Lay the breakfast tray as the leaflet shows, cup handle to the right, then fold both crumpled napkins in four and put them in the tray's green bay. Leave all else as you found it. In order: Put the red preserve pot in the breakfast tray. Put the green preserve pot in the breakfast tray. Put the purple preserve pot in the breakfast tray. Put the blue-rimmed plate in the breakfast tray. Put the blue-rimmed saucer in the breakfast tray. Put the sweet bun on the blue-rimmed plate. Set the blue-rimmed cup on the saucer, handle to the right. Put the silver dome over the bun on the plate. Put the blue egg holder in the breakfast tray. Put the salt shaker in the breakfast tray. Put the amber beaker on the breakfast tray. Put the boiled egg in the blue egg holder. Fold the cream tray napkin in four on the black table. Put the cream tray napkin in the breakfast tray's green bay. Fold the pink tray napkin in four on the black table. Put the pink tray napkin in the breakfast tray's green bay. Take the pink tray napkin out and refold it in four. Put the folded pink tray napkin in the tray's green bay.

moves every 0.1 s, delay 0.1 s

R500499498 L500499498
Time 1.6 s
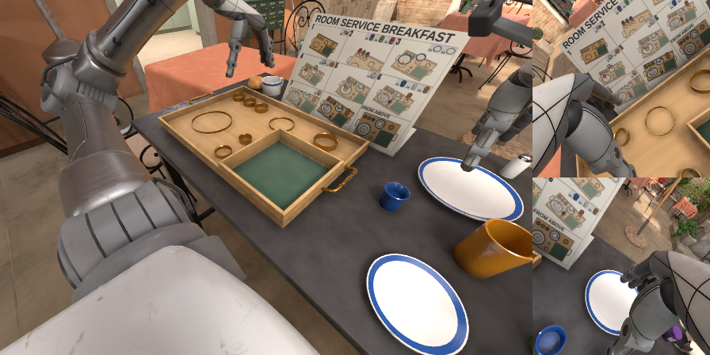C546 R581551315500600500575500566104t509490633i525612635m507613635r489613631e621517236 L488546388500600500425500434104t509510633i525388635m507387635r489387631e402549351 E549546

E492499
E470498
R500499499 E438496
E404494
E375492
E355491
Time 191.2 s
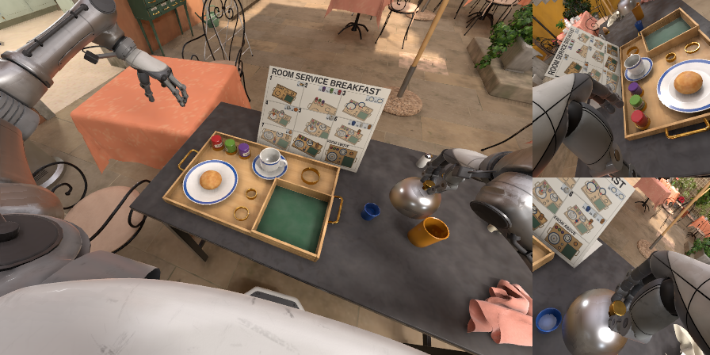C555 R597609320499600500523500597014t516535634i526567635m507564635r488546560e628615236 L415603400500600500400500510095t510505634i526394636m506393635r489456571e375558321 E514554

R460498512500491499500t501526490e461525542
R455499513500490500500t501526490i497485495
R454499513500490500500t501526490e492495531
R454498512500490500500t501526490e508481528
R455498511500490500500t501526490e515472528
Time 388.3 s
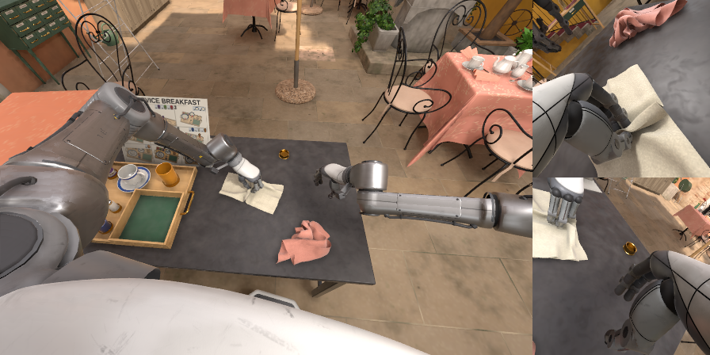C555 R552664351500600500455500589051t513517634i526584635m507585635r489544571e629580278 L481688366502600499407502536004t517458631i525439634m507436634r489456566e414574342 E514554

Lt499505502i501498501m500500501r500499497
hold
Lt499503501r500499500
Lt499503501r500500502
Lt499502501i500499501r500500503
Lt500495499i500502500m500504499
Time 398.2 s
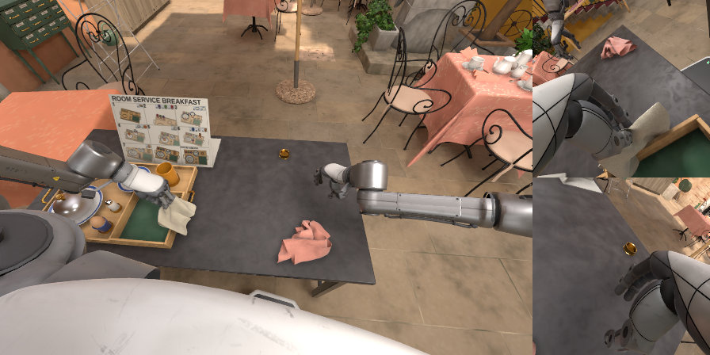C555 R553664351500600500455501589051t513517634i526584635m507585635r489544571e630580279 L407657331500600500400500508000t518456632i526441635m507443634r489454560e357537294 E514554

L478512500t502480491
L478512501t502480491
L478512500t502480491
L478512500t502480491
L479513500t502480491
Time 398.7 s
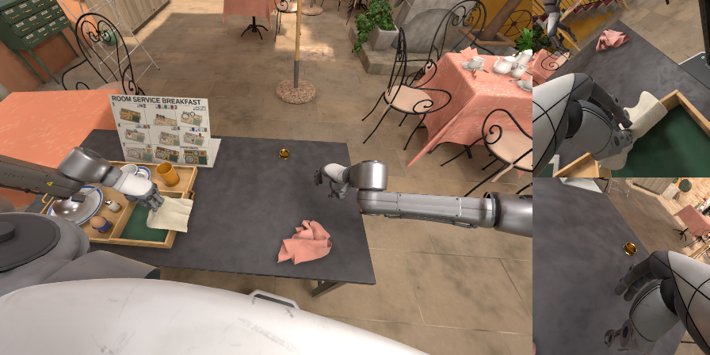C555 R553664351500600500455501589051t513517634i526584635m507585635r489544571e630580279 L395664332500600500400500508000t518456632i526441635m507443634r489454560e356541294 E514554

L479513501t502480491
L479513501t502480491
L478512501t502480491
L478512501t502480491
L478512500t502480491
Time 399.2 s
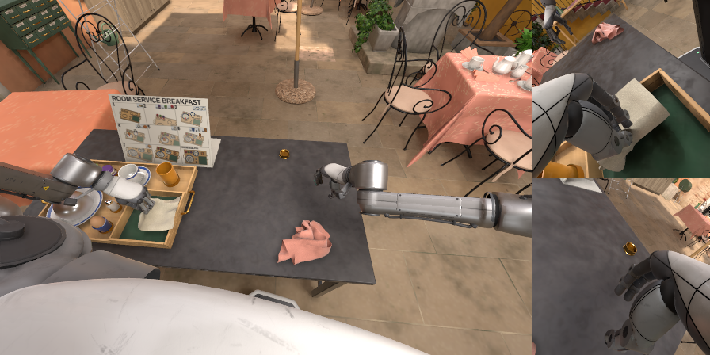C555 R553664351500600500455501589051t513517634i526584635m507585635r489544571e630580279 L385671333500600499400500508000t518456632i526441635m507443634r489454560e356547295 E514554

L479512500t502480491e504512508
L480512500t502480491e503513508
L483510501t502480491
L486508500t502480491
L489505500t502480491
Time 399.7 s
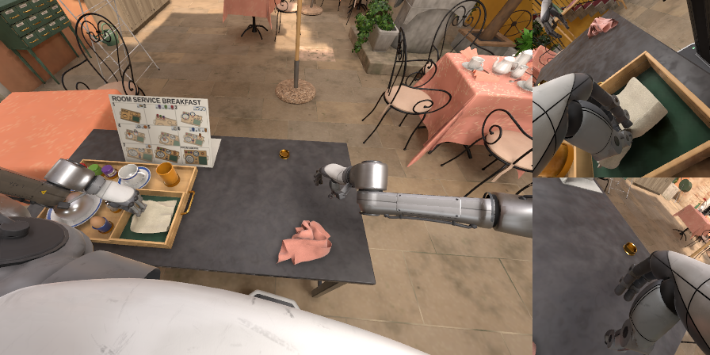C555 R553665351500600499455501589051t513517634i526584635m507585635r489544571e630580278 L375677334500600500400500508000t518456632i526441635m507443634r489454560e357553297 E514554

L493503499t502480491
L497501499t502480491
L499500499t502480491
Lt502480491
Lt502480491
Lt502480491
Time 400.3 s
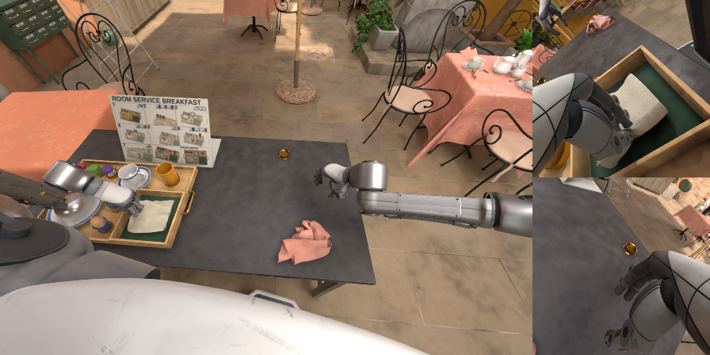C555 R553665351500600499455501589051t513517634i526584635m507585635r489544571e630580279 L373678334500600500400500508000t518456632i526441635m507443634r489454560e358554297 E514554

Lt502480491
Lt502480491
L501499498t502480491
Lt502480491
Lt502480491
L501498499t502480491
Lt502480491
L501499499500500498500t502480491
L501499499500500496500t502480491
L501499499500500494500t502480491
L500499499500500492500t502480491
L500500499500500490500t502480491
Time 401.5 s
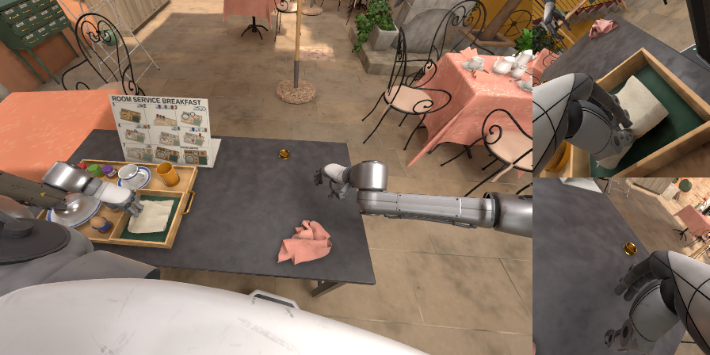C555 R553664351500600499455501589051t513517634i526584635m507585635r489544571e630580279 L374678334508600499401508508000t518456632i526441635m507443634r489454560e358557297 E514554

L501500499500500489500t502480491
L501500499500500490500t502480491
L501500499499500492500t502480491
L501500498499500494500t502480491
Lt502480491
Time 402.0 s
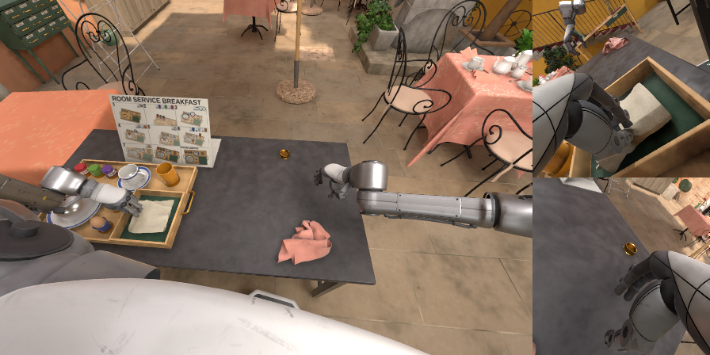C555 R553664351500600500455501589051t513517634i526584635m507585635r489544571e630580279 L374678334523597498403523508000t518456632i526441635m507443634r489454560e359565298 E514554

Lt502480491
Lt502480491
Lt502480491
Lt501482493i497511496m499508496
Lt500494497i498502498m499500498r500501504
Lt498508501i499492500m500490501r500503507
Lt498514502i500487501m500486502r500502507
